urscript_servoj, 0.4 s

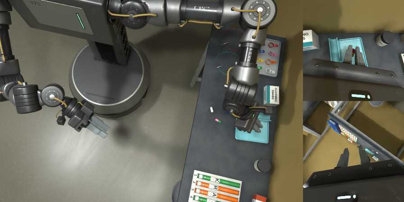R joints 55 -10 -47 101 -67 -46 27, 469 238 149, 31 84 -45, -68 -14 -72, 30. L joints 37 104 -57 107 -62 -39 -10, 310 791 52, 18 68 -71, 97 -26 0, 9. Torso joints 649. Camera 568 431 1085, -25 -6 -97, -23 97 0
servoj([0.9665, -0.1809, -0.8200, 1.7714, -1.1774, -0.8057, 0.4696]) # right
rq_move(186) # right
servoj([0.6488, 1.8183, -0.9893, 1.8680, -1.0881, -0.6750, -0.1695]) # left
rq_move(233) # left
set_torso([0.649])

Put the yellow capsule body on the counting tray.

servoj([0.9664, -0.1812, -0.8202, 1.7696, -1.1762, -0.8052, 0.4679]) # right
servoj([0.6402, 1.8081, -1.0116, 1.8560, -1.0517, -0.6925, -0.1823]) # left
rq_move(239) # left
